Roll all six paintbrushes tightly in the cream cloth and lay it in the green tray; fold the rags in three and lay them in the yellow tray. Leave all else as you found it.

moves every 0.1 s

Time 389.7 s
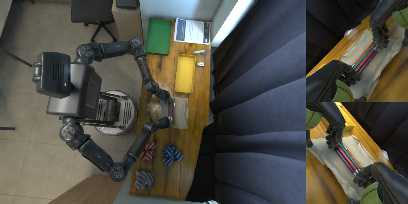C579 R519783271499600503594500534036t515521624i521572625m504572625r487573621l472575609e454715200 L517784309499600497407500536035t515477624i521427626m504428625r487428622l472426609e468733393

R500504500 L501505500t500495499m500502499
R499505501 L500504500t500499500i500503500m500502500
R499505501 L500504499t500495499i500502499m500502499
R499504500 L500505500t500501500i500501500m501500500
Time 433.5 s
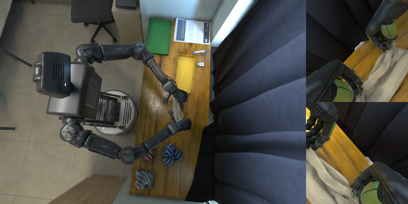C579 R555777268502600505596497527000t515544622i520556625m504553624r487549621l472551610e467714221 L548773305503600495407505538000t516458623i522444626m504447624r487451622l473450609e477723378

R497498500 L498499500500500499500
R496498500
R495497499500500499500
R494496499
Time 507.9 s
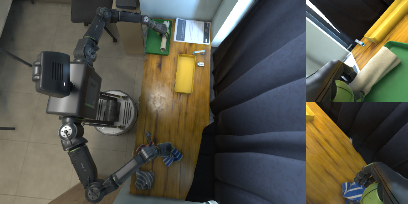C579 R518755230500600500599500514044t515518624i521576625m504576625r487577621l472579610e432702181 L523785445533594504409531529015t517467624i521436625m504438624r487440622l473439609e418717437

L494499500501500503500
L494500500501500503500
L494499500500500503500
L494499499500500503500
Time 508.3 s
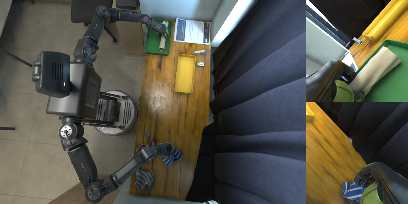C579 R518755230500600500599500514044t515518624i521576625m504576625r487577621l472579610e432702181 L521785446529596505408526529015t517467624i521436625m504438624r487440622l473439609e418715437

L494500499500500503500
L494500500500500503500
L494499500501500503500
L495499500501500502500
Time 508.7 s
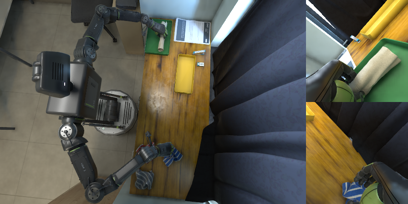C579 R518755230500600500599500514044t515518624i521576625m504576625r487577621l472579610e432702181 L518786446524597505407522529015t517467624i521436625m504438624r487440622l473439609e418714437

L497498499500500501500
hold
hold
L499499500
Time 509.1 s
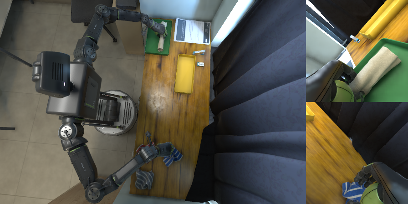C579 R518755230500600500599500514044t515518624i521576625m504576625r487577621l472579610e432702181 L518786446523597505407521529015t517467624i521436625m504438624r487440622l473439609e418714437

hold
hold
L499498499
hold
hold
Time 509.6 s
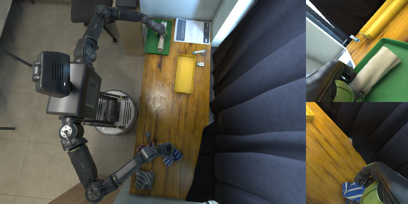C579 R518755230500600500599500514044t515518624i521576625m504576625r487577621l472579610e432702181 L518786446523597505407521529015t517467624i521436625m504438624r487440622l473439609e418714437

hold
hold
L498498499501500501500
L497498500501500502500
L497499500500500503500
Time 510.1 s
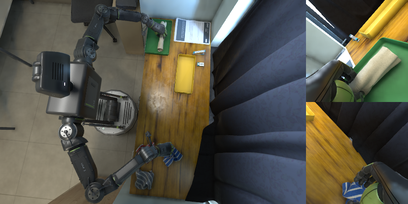C579 R518755230500600500599500514044t515518624i521576625m504576625r487577621l472579610e432702181 L517786446521598506406519529015t517467624i521436625m504438624r487440622l473439609e418713438

L496499500500500504500
L495499499500500504500
L495499499501500505500
L495500500501500505500
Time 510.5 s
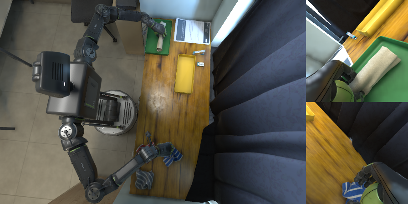C579 R518755230500600500599500514044t515518624i521576625m504576625r487577621l472579610e432702181 L515786446515599506405512529015t517467624i521436625m504437624r487440622l473439609e418713437

L495501500500500505500
L499498499500500500500
L501498499500500499500
hold
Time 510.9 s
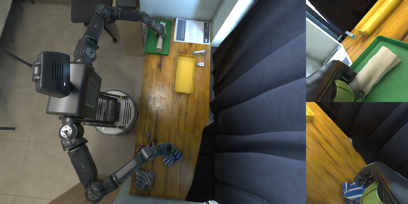C579 R518755230500600500599500514044t515518624i521576625m504576625r487577621l472579610e432702181 L515787446513599506405510529015t517467624i521436625m504437624r487440622l473439609e418713437

hold
hold
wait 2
L499498499501500501500
hold
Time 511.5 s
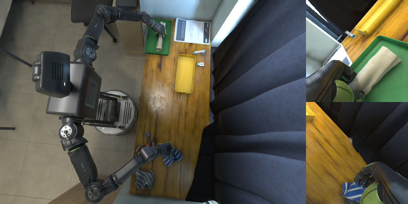C579 R518755230500600500599500514044t515518624i521576625m504576625r487577621l472579610e432702181 L515787446512599506405510529015t517467624i521436625m504437624r487440622l473439609e419713437

L500499499
hold
hold
L499499500500500501500
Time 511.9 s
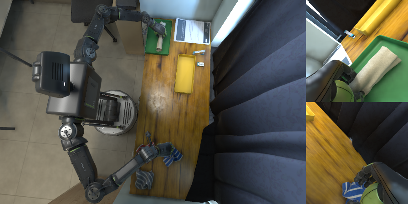C579 R518755230500600500599500514044t515518624i521576625m504576625r487577621l472579610e432702181 L515787446512599506405509529015t517467624i521436625m504437624r487440622l473439609e419713437

hold
hold
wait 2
L500499499500500501500
hold
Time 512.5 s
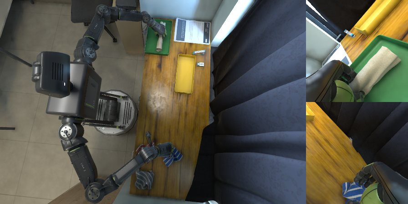C579 R518755230500600500599500514044t515518624i521576625m504576625r487577621l472579610e432702181 L515787446510599506405508529015t517467624i521436625m504437624r487440622l473439609e420714437

hold
hold
Lt499494498i500505499m500501500r500501500l500499500
L499499499500500501500t499500500i500502500m500499501r500497500l500496500
Lt498503501i500499500m500498501r500495500l500494500
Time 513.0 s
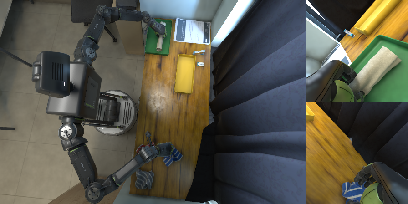C579 R518755230500600500599500514044t515518624i521576625m504576625r487577621l472579610e432702181 L515787446509599506405507529016t516467624i521436625m504437625r487439622l473438609e420714437

Lt498505501i500498500m500497501r500494499l500494500
L499499500t499505500
Lt499505500i500498500m500497500r500497500l500497500
L499499500500500501500t500502500
